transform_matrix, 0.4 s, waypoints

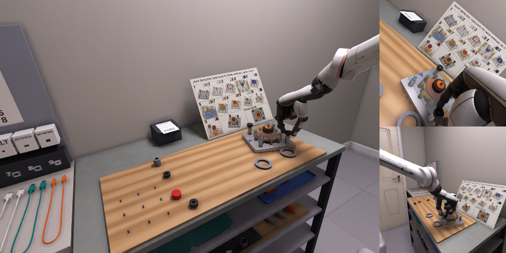R 493 -322 886, 0 0 -100, 99 -13 0, 8, tips 20 44 176, 27 83 178, 9 64 89, -14 61 80, -31 59 72. Base. Camera 187 414 1257, 71 -56 -42, -65 -76 -8
matrix: 0.133 0.991 0.003 0.493 0.991 -0.133 -0.003 -0.322 -0.002 0.004 -1.000 0.886; gripper: 0.008; thumb: 0.020 0.044 0.176; index: 0.027 0.083 0.178; middle: 0.009 0.064 0.089; ring: -0.014 0.061 0.080; little: -0.031 0.059 0.072
base: 0.000 0.000 0.000

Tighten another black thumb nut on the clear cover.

matrix: 0.139 0.990 0.002 0.493 0.990 -0.139 0.000 -0.320 0.000 0.002 -1.000 0.885; gripper: 0.012; thumb: 0.018 0.041 0.177; index: 0.025 0.085 0.178; ring: -0.014 0.061 0.079; little: -0.030 0.059 0.072
